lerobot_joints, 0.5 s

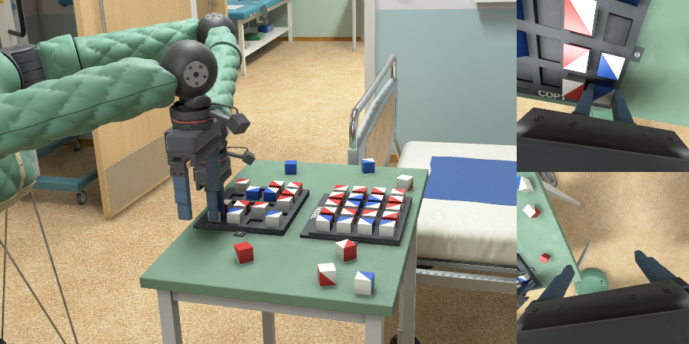R joints 100 52 -88 90 -84 100 -142, 847 -374 269, 0 0 -100, 0 -100 0, 110. L joints 98 37 -108 114 90 -75 76, 684 78 36, 0 0 -100, 0 -100 0, 31. Torso joints 539. Camera 1277 -1334 695, -30 89 -35, 95 30 -5
{"right_j1.pos": 100.5, "right_j2.pos": 52.0, "right_j3.pos": -88.2, "right_j4.pos": 89.5, "right_j5.pos": -84.0, "right_j6.pos": 99.8, "right_j7.pos": -141.9, "right_grip.pos": 100, "left_j1.pos": 98.0, "left_j2.pos": 36.9, "left_j3.pos": -108.4, "left_j4.pos": 113.9, "left_j5.pos": 89.9, "left_j6.pos": -74.8, "left_j7.pos": 76.1, "left_grip.pos": 28, "t1.pos": 538.7}

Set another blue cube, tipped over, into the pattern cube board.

{"right_j1.pos": 100.5, "right_j2.pos": 52.0, "right_j3.pos": -88.2, "right_j4.pos": 89.5, "right_j5.pos": -84.0, "right_j6.pos": 99.8, "right_j7.pos": -141.8, "right_grip.pos": 100, "left_j1.pos": 98.7, "left_j2.pos": 37.2, "left_j3.pos": -107.7, "left_j4.pos": 114.2, "left_j5.pos": 90.8, "left_j6.pos": -75.6, "left_j7.pos": 75.7, "left_grip.pos": 42, "t1.pos": 538.7}
